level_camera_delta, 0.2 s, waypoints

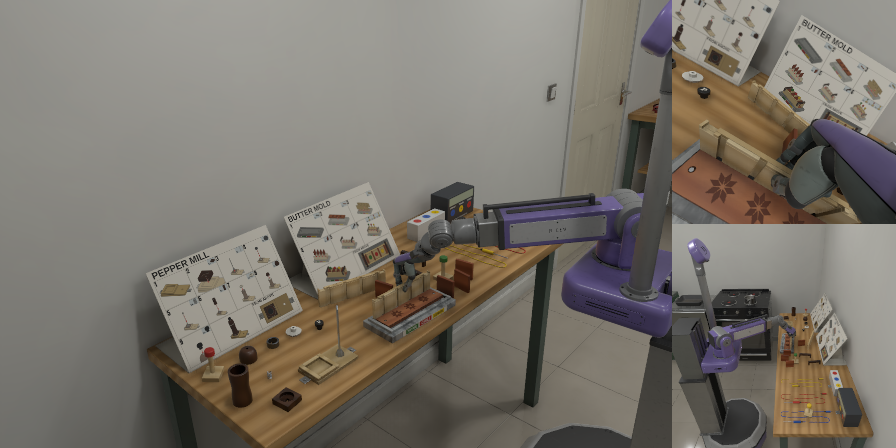R 155 910 1559, -13 98 -14, -64 2 77, 7, tips 14 35 122, 21 57 122, 4 58 123, -8 31 78, -18 32 70. Base. Camera 1865, -2 40 91, 100 5 0

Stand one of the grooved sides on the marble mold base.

R500505500500500500493t501515494i500492497m500495498r500500500l500500501 B500500500
